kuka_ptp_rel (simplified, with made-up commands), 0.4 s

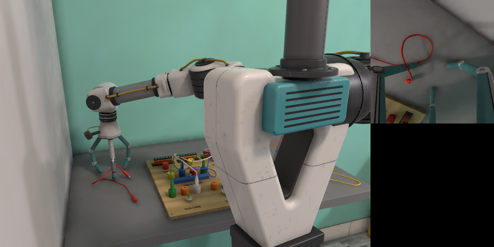R joints 90 -12 -106 46 98 -77 65, 678 146 6, 1 0 -100, 99 -13 1, 86, tips 0 -50 194, 42 25 194, -42 25 194. Torso joints 334. Base. Camera -316 320 516, 86 -40 -31, -43 -90 -1

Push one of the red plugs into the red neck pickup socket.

PTP_REL {A1 1.12, A2 1.08, A3 0.45, A4 2.35, A5 0.06, A6 -0.44, A7 1.14}
GRIP(77.4)
SET_thumb({thumb_x 0.0, thumb_y 7.3, thumb_z -0.3})
SET_index({index_x -5.5, index_y -3.9, index_z -0.6})
SET_middle({middle_x 6.3, middle_y -4.6, middle_z -1.2})
